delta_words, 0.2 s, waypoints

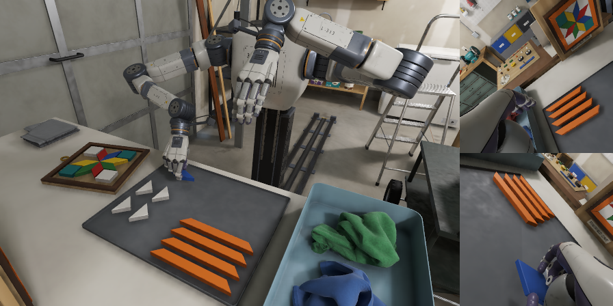R -148 555 766, 0 100 0, -10 0 -100, 20, tips 17 22 107, 17 71 108, 6 44 66, -10 41 60, -21 40 54. L 51 249 620, 0 100 0, 45 0 89, 96, tips 15 12 123, 21 -106 124, 4 -106 125, -13 -107 122, -28 -104 102. Base. Camera 608, 1 52 86, 100 -3 0

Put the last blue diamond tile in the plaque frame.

R left 133 up 4 away 49 tipaway 0 close 15t501512496i502488495m500501496r500502496l500502497 L right 0 tipaway 0 B500500500
